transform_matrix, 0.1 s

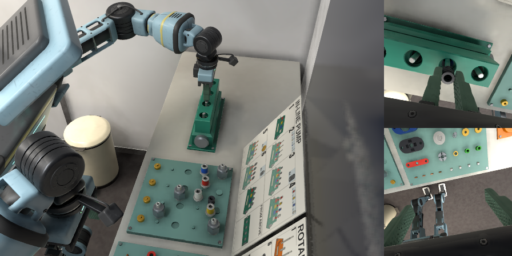R 423 -280 378, 0 0 -100, 0 -100 0, 110. L 545 447 148, 1 0 -100, 0 -100 0, 20. Base. Camera 675 -589 982, -13 71 -69, 99 17 -1
right matrix: 1.000 -0.002 0.001 0.423 -0.002 -1.000 -0.004 -0.280 0.001 0.004 -1.000 0.378; gripper: 0.110
left matrix: 1.000 0.002 0.008 0.545 0.002 -1.000 -0.004 0.447 0.008 0.004 -1.000 0.148; gripper: 0.020
base: 0.000 0.000 0.000

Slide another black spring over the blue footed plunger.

left matrix: 1.000 0.002 0.009 0.546 0.002 -1.000 -0.003 0.447 0.009 0.003 -1.000 0.135; gripper: 0.000
